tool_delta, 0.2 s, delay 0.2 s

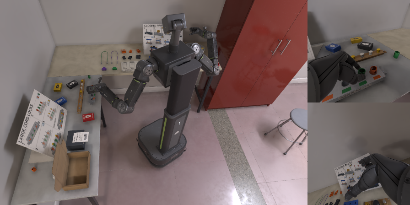R 387 943 1636, -93 32 16, 17 -1 99, 81, tips 13 -10 103, 18 89 104, 3 90 105, -11 90 102, -24 88 86. L -454 1268 1184, -9 81 58, 99 2 13, 3, tips 13 -27 104, 13 -49 105, 6 -37 57, -9 -35 50, -18 -34 45. Base. Camera 1309, 5 77 64, 100 -6 0

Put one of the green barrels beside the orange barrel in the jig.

R500500500 L492500503501514499498t501495499i501505499m500500500r500500500l500499499 B500500500
